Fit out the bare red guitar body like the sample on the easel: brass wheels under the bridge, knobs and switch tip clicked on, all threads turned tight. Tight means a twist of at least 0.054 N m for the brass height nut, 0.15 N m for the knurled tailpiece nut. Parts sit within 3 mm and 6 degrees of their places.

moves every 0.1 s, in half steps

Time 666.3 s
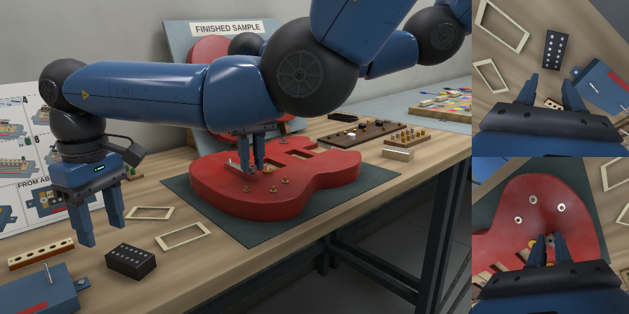C520 R506571415500600500402500479020e585509407 L445577367500600500450500413048e519513339

R500500500500608500500
R500500500500608500500
R500500500500606500500
R500500500500606500500
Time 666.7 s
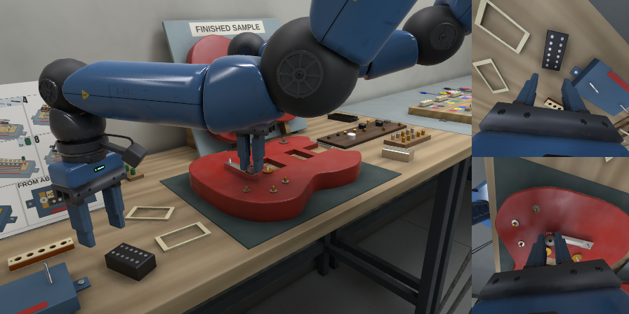C520 R506571415500600500418500557020e585509407 L445577367500600500450500413048e519513339

R500500500500608500500
R500500500500608500500
R500500500500600500500
R500500500500562500500
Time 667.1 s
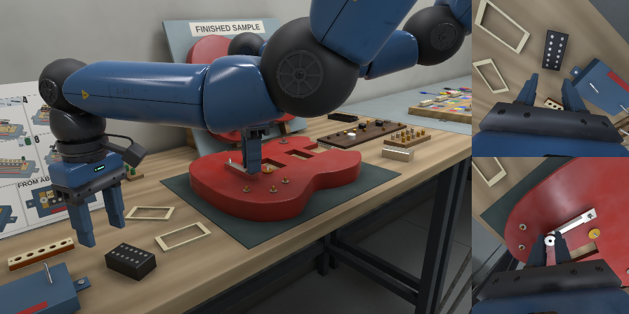C520 R506571415500600500483500599020e585509407 L445577367500600500450500413048e519513339

hold
hold
hold
R500500500502500499510
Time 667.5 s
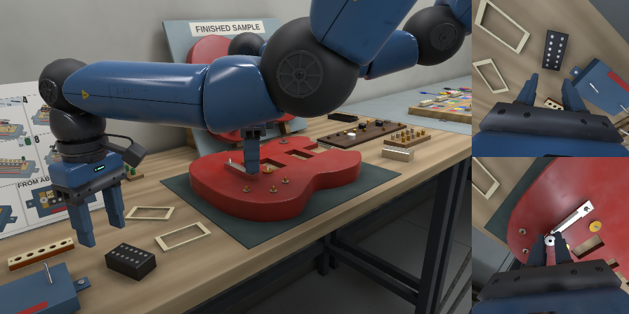C520 R506571415500600500492500600020e585509407 L445577367500600500450500413048e519513339

R500500500502500499508
R500500500500500500500
hold
hold
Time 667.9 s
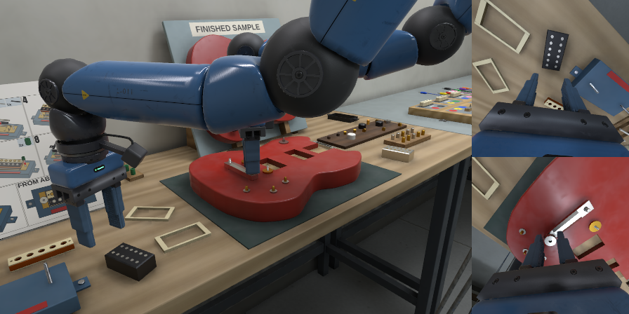C520 R506571415500600500492500600028e585509407 L444577367500600500450500413048e519513339

hold
R500500500500476500500
R500500500500430500500
R500500500500400500500
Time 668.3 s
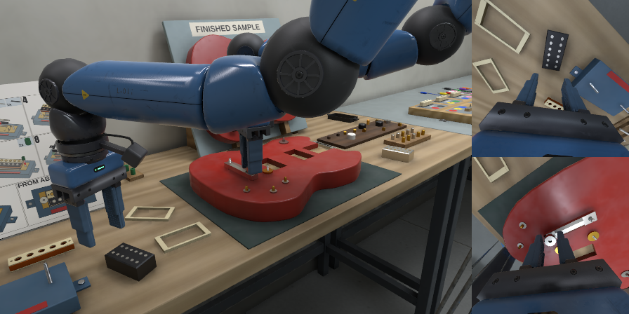C520 R506572416500600500459500591028e585509407 L445577367500600500450500413048e519513339

R500500500500392500500
R500498500500390500500
R502498499500390500500
R502500499500390500500
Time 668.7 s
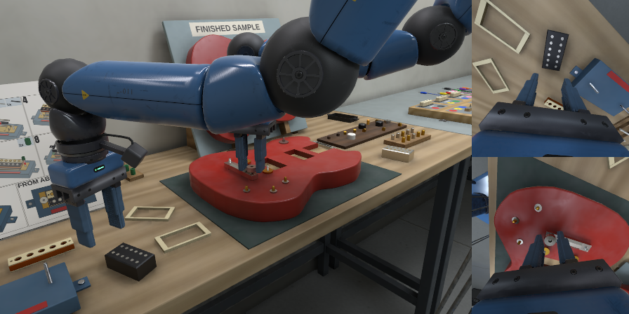C520 R506572415500600501405500531028e585509406 L444577367500600500450500413048e519513339

R500500500500390500500
R500498500500390500500
R500498500499388498500
R500500500499388498500
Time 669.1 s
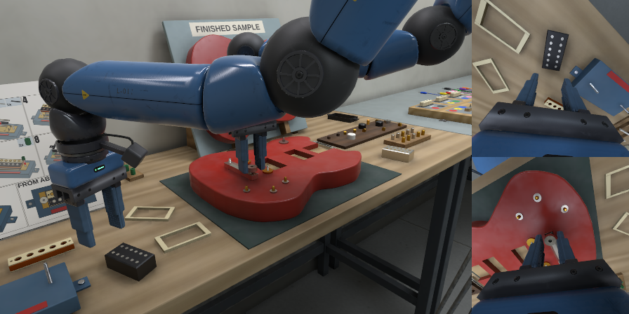C520 R506571415500600500414501449028e585509406 L445577367500600500450500413048e519513339

R500500500498390501500
R503500501498390501500
R503500501500390500500
R500498500500390500500
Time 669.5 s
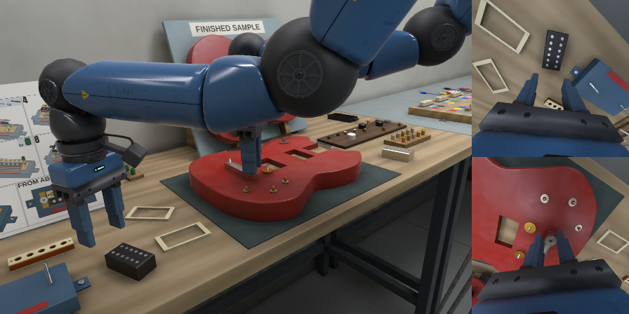C520 R506572416500600500480500402028e586509407 L445577367500600500450500413048e519513339

R499498498500390500500
R500500500500390500500
R500500500500390500500
R500500500500390500500
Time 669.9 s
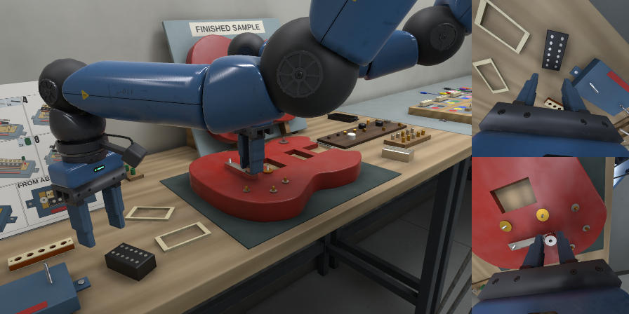C520 R506571416500600500559500419028e585509407 L444577367500600500450500413048e519513339

R502498499500390500500
R502498499500390500500
R500500500500390500500
R500500500500390500500
